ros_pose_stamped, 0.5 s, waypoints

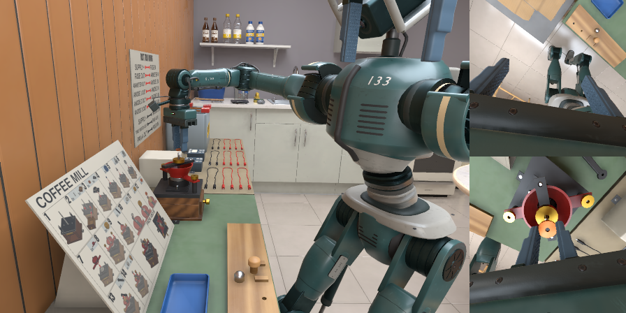R 416 -417 980, -1 0 -100, 39 -92 0, 25. L 350 261 1249, 0 0 -100, 0 -100 0, 110. Base. Camera 690 553 1224, -42 -87 -26, -90 43 3
right_pose: {position: {x: 0.4157, y: -0.4167, z: 0.9797}, orientation: {x: 0.980, y: 0.197, z: -0.003, w: 0.001}}
right_gripper: {position: 0.0251}
left_pose: {position: {x: 0.3499, y: 0.2611, z: 1.2487}, orientation: {x: 1.000, y: 0.000, z: 0.000, w: 0.000}}
left_gripper: {position: 0.1100}
base: {forward: 0.0000, left: 0.0000, turn_left: 0.000}

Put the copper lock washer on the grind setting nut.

right_pose: {position: {x: 0.4216, y: -0.4144, z: 0.9709}, orientation: {x: 0.980, y: 0.197, z: -0.008, w: -0.001}}
right_gripper: {position: 0.0016}
base: {forward: -0.0001, left: 0.0001, turn_left: 0.000}
